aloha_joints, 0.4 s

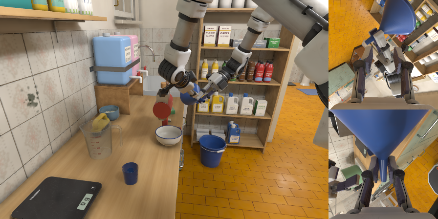R joints 122 -10 99 98 -48 120, 608 -30 231, 24 72 -65, -20 -62 -76, 17. L joints 129 -6 108 -77 55 -26, 593 42 290, 30 -80 -52, 74 -15 66, 39. Torso joints 817. Camera 51 615 537, 72 -57 -40, -61 -79 1
[2.243, -0.106, 1.881, -1.347, 0.968, -0.451, 0.41, 2.133, -0.174, 1.732, 1.704, -0.834, 2.093, 0.18, 0.817]

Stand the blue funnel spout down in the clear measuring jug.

[2.251, -0.059, 1.833, -1.528, 0.974, -0.532, 0.41, 2.126, -0.155, 1.683, 1.480, -0.823, 1.710, 0.09, 0.817]
